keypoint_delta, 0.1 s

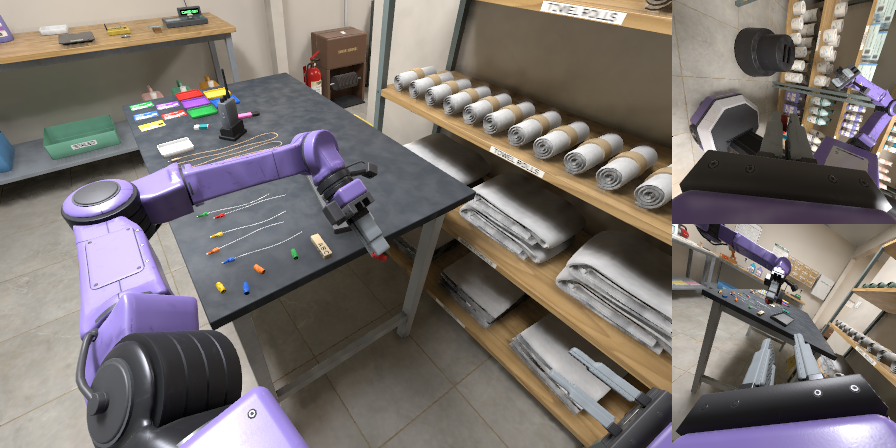R 312 436 189, -60 -2 80, 64 -61 47, 30. L 76 434 408, 55 59 -59, 28 -80 -54, 11. Camera 556, 0 68 74, 100 0 0

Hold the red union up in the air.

R485519513510498508510494503 L533512496489489487491477470
